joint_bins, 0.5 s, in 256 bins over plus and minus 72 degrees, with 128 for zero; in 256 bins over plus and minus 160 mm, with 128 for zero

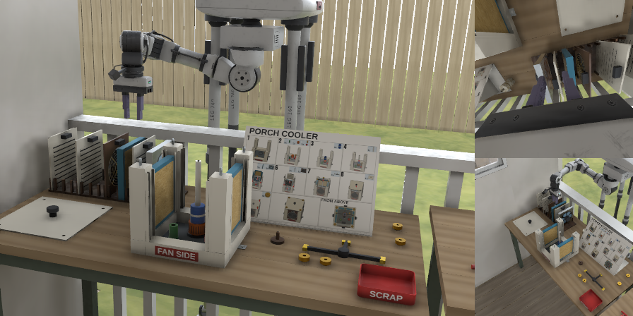R joints 85 104 -81 104 -74 94 21, 653 -247 297, 2 0 -100, 0 -100 0, 33. Torso joints 663. Base. Camera 2147 493 658, -93 -25 -29, -27 96 3

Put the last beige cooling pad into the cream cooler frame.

137 121 120 131 120 123 120 76 128 128 128 128
